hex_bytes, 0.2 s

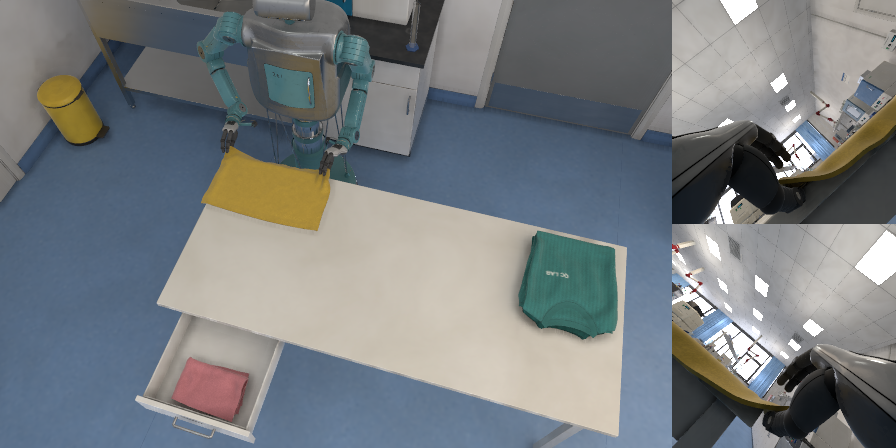R -507 1835 1486, -13 48 -87, -8 -88 -48, 40, tips 15 19 124, 21 74 125, 4 74 125. L -103 1833 1361, -37 49 -79, 21 87 44, 40, tips 15 -19 124, 21 -74 125, 4 -74 125. Base. Camera 2678, -3 85 52, 100 3 0

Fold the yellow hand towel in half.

7ED8237E38427FF80393F8008008008008008008008008007CE7D37E57CB8057FB962800800800800800800800800800800800800
